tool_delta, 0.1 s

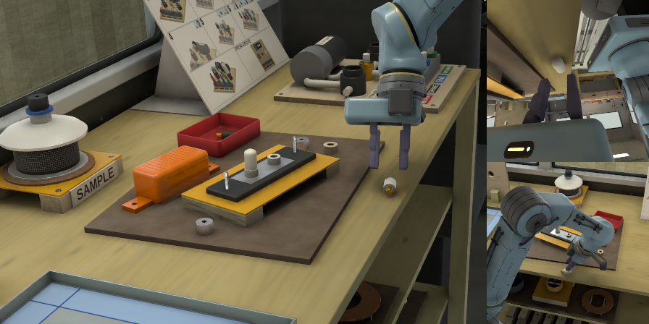R 192 427 1019, -11 86 -50, 98 0 -22, 28. Camera 1331, -2 38 93, 100 6 0

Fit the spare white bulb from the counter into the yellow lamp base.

R509499516501500501500
